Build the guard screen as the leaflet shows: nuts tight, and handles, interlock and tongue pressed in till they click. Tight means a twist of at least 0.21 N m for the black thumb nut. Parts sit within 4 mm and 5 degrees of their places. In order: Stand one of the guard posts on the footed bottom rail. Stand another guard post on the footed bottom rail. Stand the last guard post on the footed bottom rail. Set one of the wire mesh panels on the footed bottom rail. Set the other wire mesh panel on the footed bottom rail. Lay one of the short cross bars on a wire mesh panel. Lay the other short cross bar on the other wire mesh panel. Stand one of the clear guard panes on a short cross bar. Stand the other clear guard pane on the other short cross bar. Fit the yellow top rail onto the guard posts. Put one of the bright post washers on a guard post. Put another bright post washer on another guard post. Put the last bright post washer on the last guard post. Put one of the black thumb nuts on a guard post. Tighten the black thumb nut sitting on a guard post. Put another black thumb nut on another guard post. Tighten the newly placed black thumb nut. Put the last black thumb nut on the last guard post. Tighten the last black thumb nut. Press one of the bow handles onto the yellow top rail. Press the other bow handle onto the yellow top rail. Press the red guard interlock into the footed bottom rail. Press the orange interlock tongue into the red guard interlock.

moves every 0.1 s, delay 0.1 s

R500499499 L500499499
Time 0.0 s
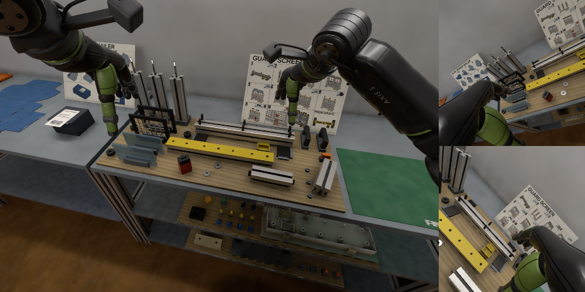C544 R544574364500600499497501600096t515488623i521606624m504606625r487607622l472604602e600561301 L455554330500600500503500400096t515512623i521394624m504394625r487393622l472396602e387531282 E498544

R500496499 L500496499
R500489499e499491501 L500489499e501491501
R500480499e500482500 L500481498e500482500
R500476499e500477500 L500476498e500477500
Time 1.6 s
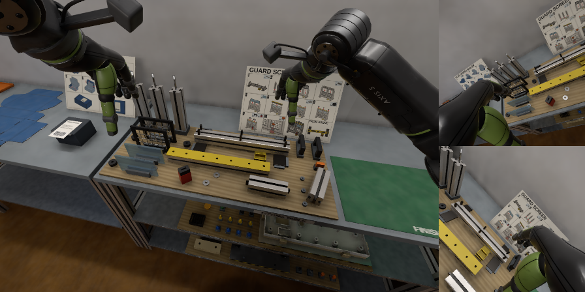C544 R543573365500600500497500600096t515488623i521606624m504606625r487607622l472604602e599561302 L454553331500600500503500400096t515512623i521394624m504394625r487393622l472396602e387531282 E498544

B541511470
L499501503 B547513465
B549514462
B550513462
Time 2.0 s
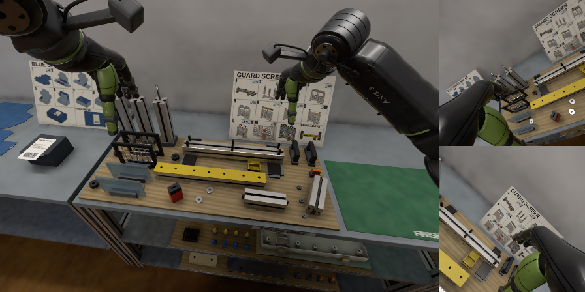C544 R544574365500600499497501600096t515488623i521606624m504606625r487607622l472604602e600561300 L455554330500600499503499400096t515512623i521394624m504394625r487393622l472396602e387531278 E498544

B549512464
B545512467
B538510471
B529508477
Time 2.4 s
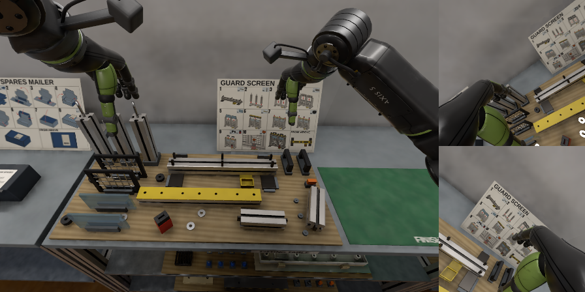C544 R544574364500600499497501600096t515488623i521606624m504606625r487607622l472604602e600561299 L455554329500600499503499400096t515512623i521394624m504394625r487393622l472396602e387530280 E498544

B519506485
R502497495 B509503493
hold
hold
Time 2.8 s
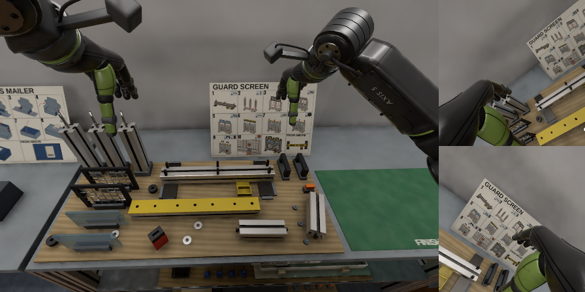C544 R544574363500600499497501600096t515488623i521606624m504606625r487607622l472604602e601561299 L455553329500600499503499400096t515512623i521394624m504394625r487393622l472396602e387530280 E498544

hold
hold
hold
hold
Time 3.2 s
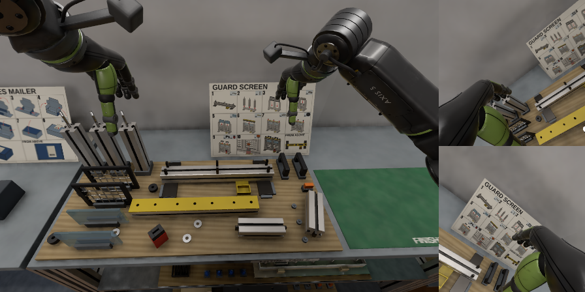C544 R544574364500600499497501600096t515488623i521606624m504606625r487607622l472604602e600561301 L455554330500600499503499400096t515512623i521394624m504394625r487393622l472396602e387530282 E498544

hold
hold
hold
hold
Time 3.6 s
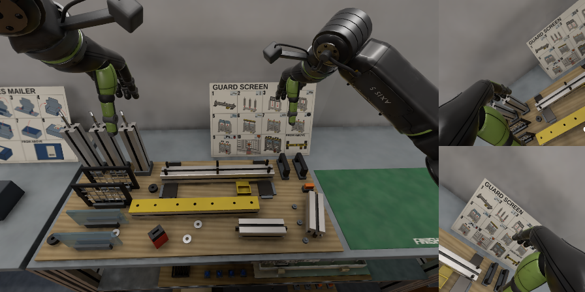C544 R544574364500600499497501600096t515488623i521606624m504606625r487607622l472604602e600561301 L455553330500600499503499400096t515512623i521394624m504394625r487393622l472396602e387530282 E498544

E503507
E506517
E508522
E506517
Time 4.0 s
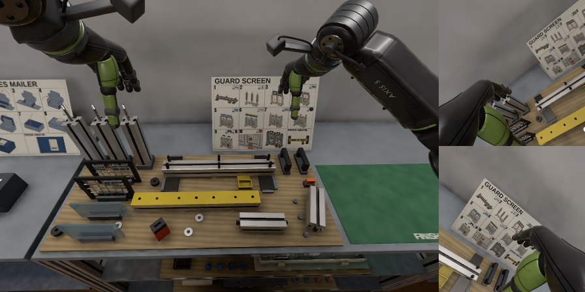C547 R546573364500600499499501600096t515488623i521606624m504606625r487607622l472604602e601560299 L456552331500600499501499400096t515512623i521394624m504394625r487393622l472396602e388529284 E499547

hold
hold
hold
hold
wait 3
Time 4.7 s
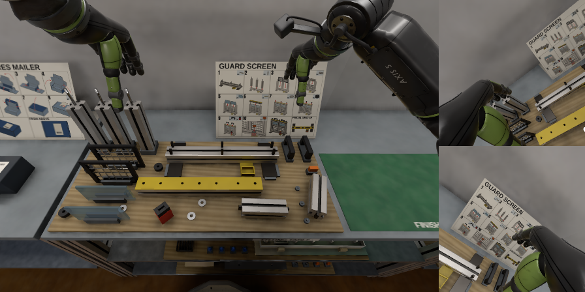C549 R548572364500600499501501600096t515488623i521606624m504606625r487607622l472604602e602559298 L458552332500600499500499400096t515512623i521394624m504394625r487393622l472396602e389529286 E500549

R499500498500500501500
R497501498499499502500
R494502497499499504500
R491502496498498507500e501502499
R488503494497498510500e502502498
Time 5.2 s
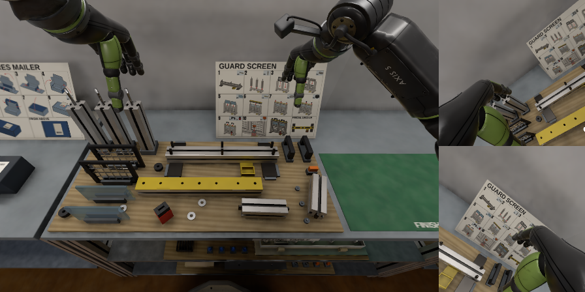C549 R546573363495600498499502600096t515488623i521606624m504606625r487607622l472604602e602560298 L458552332500600499500499400096t515512623i521394624m504394625r487393622l472396602e389529286 E500549

R486504492497498512500e503504497
R484504491496498514500e504506496
R482503489495498516500e504506496
R479501487494498519500e503507496
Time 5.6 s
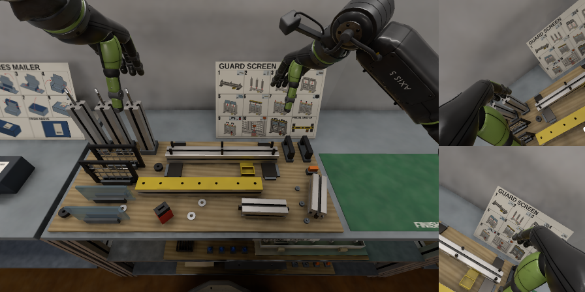C549 R537575359474596491495508600096t515488623i521606624m504606625r487607622l472604602e604562296 L458552332500600499500499400096t515512623i521394624m504394625r487393622l472396602e389529286 E500549

R477499486492498521500e504508495
R476496484491498523500e505508494
R476493483489499525500e507509492
R476488482487500528500e508508491
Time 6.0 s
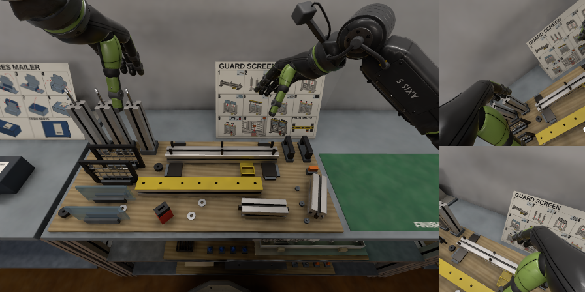C549 R527574353448583480489517598096t515488623i521606624m504606625r487607622l472604602e606565294 L458552332500600499500499400096t515512623i521394624m504394625r487393622l472396602e389529286 E500549

R478483481486501529500e508509490
R481478481484503531500e507511490
R484473483481504533500e507512489
R489469486479504534500e508511488
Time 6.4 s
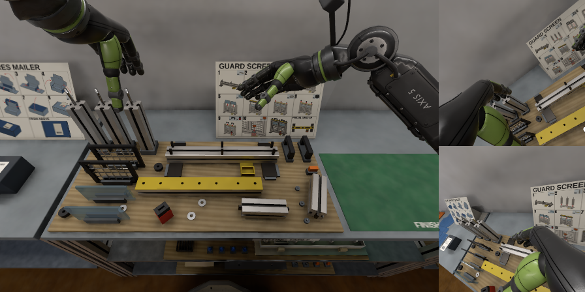C549 R516563345415539466479534592096t515488623i521606624m504606625r487607622l472604602e610570289 L458552332500600499500499400096t515512623i521394624m504394625r487393622l472396602e389529286 E500549

R494465489477505535500e508510487
R500464492474505535500e507512487
R507464496471506536500e507512486
R513467502469506536500e508511485
